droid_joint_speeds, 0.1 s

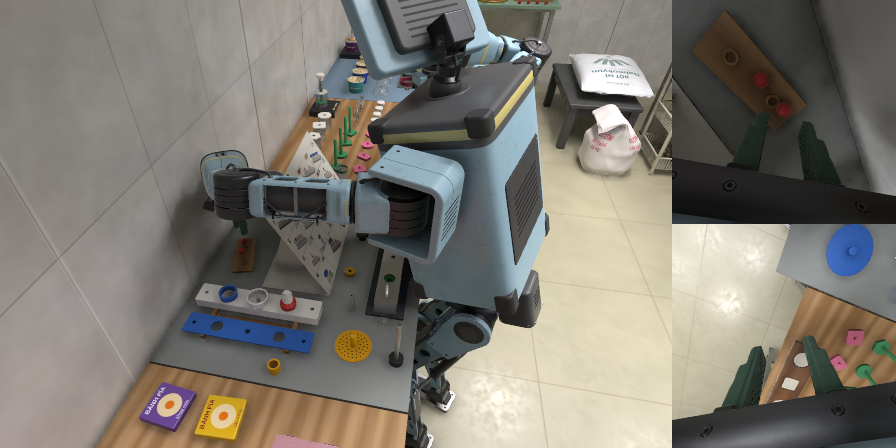R joints 99 99 -61 141 -75 101 -100, 257 -398 282, 1 -1 -100, 59 81 0, 40. L joints 108 26 -112 71 98 -69 -64, 579 193 72, -1 0 -100, 95 -30 -1, 32. Torso joints 468. Base. Camera -223 869 916, 43 -64 -64, -84 -54 -3

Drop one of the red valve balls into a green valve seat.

[0.00, 0.00, 0.00, -0.01, -0.01, 0.00, -0.01, 0.64, 0.00, -0.01, 0.00, -0.02, 0.00, 0.00, -0.01, 0.71, 0.000, 0.000, 0.000, 0.00]
